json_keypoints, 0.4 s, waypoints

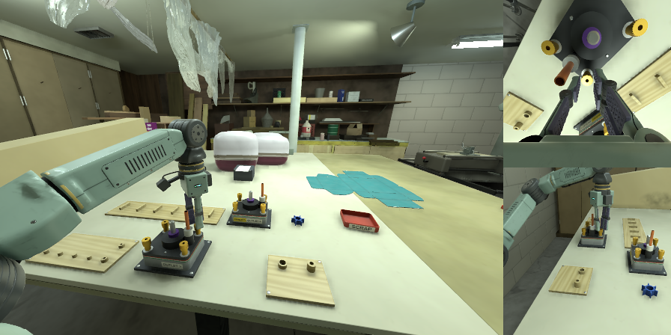R 692 -47 96, 0 0 -100, 98 21 0, 23. Base. Camera 242 -35 375, 89 -36 -28, -37 -93 0
{"arm": {"points": [691.2, -46.9, 215.8, 670.7, -51.9, 95.7, 712.6, -43.0, 95.8]}, "base": [0.0, 0.0, 0.000]}

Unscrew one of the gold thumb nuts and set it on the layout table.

{"arm": {"points": [691.9, -48.2, 214.8, 675.3, -34.9, 94.8, 709.4, -60.9, 94.8]}, "base": [-0.1, 0.1, 0.000]}
